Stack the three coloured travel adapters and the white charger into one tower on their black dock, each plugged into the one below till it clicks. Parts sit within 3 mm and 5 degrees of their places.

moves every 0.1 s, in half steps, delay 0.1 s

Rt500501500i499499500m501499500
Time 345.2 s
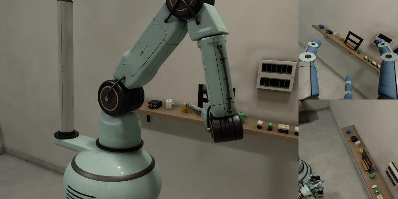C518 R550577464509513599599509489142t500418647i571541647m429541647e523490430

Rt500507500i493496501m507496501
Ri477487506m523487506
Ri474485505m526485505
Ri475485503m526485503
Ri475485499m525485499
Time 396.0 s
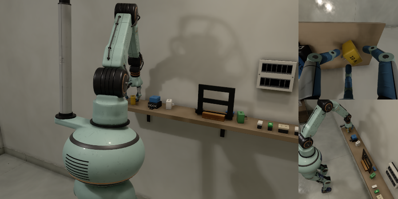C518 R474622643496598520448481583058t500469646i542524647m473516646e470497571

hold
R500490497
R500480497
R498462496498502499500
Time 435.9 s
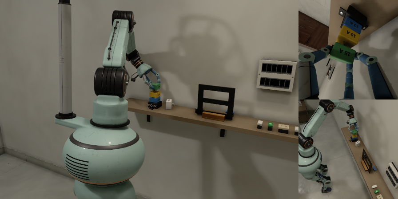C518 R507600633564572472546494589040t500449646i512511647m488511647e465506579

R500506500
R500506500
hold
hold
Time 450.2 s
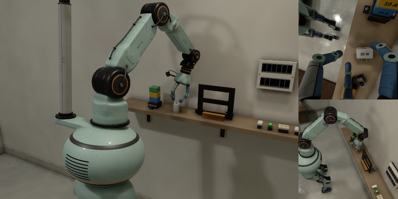C518 R534610595470595489562528574064t500475646i560535646m478512647e503498554

R481496479495422506500
R484498481493422508500
R488502487492422506500
R489504491492422506500
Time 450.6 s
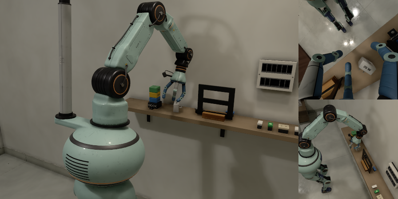C518 R530608590478593470509532594064t500475646i560535646m478512647e499497557

R490504494491422508500
R491502498489424509500
R494502500488424511500
R496504502488422511500
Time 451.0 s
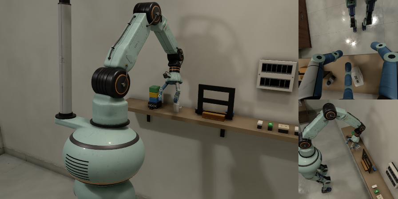C518 R529609588495590456454537581064t500475646i560535646m478512647e494497561

R496504505488422511500
R496502507488422511500
R498502509487426509500
R499502510485426511500
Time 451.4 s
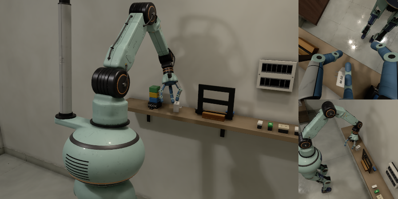C518 R529610589518585451412536530064t500475646i560535646m478512647e487497564

R498502511485424511500
R500500513485424511500
R500500516482424511500
R500500516482426511500
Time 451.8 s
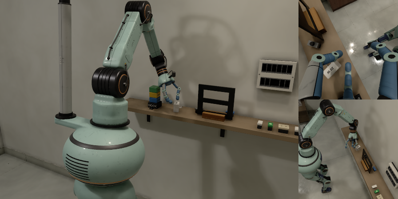C518 R529610592538582458408528472064t500475646i560535646m478512647e482494564

R498502517482424511500
R500502518482426511500
R499504520482428511500
R499504520484432510500
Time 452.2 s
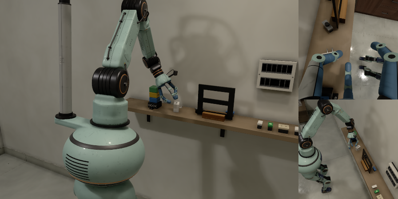C518 R529610597552581472437514424064t500475646i560535646m478512647e479492562

R500504518485440508500
R500504516486452507500
R499504510492470503500
R499502507496482502500
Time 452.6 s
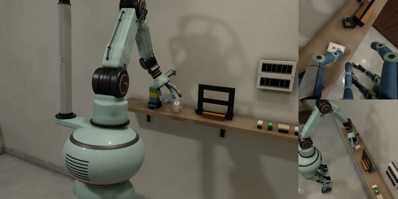C518 R529611601556582485473501404064t500475646i560535646m478512647e478490560

hold
hold
hold
Rt500476501i483490501m510495500
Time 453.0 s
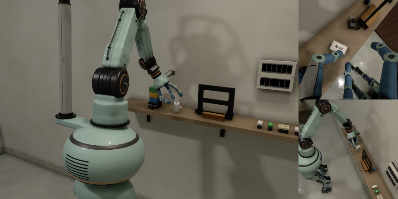C518 R529611601556582487478500403064t500475646i560535646m478512647e478490560

Rt500464502i475486502
Rt500464500i481488503
Rt500475498i484490502
Rt500484498i484491500
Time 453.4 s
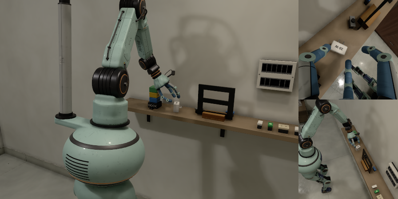C518 R529611601556582487477500403066t500435648i537521650m488507647e478490560

Ri483490499
Ri483490498
Ri485491498
Ri490494498
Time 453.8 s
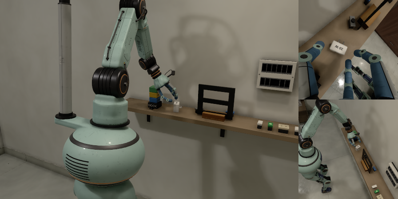C518 R529611601556582487477500403056t500427647i517510648m488507647e478490560

hold
hold
R503512497500498500500t500498500
R507522495500496500500
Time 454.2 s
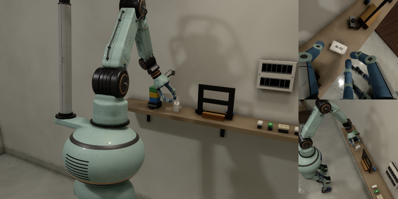C518 R529612601556582487478500402052t500426647i512507647m488507647e479491561

R508526494500494500500
R508526497
R510528498500498500500
R510528501500498500500
